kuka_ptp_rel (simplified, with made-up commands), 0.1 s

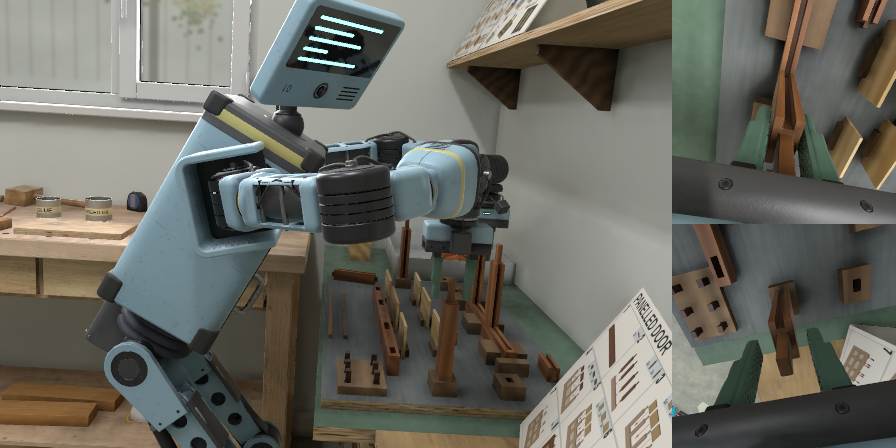R joints 132 60 -93 118 100 -94 -32, 441 -279 201, 0 0 -100, 100 1 0, 43. L joints 129 25 -100 79 -80 87 -38, 588 144 175, 0 0 -100, -100 -1 0, 25. Torso joints 388. Base. Camera 226 -1318 504, 1 98 -18, 100 0 6

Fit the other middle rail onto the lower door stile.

R: PTP_REL {A1 -0.85, A2 0.07, A3 -0.32, A4 0.13, A5 -0.89, A6 0.73, A7 -0.02}
L: PTP_REL {A1 0.01, A2 0.03, A3 0.00, A4 0.07, A5 0.00, A6 -0.01, A7 0.03}
L: GRIP(39.8)
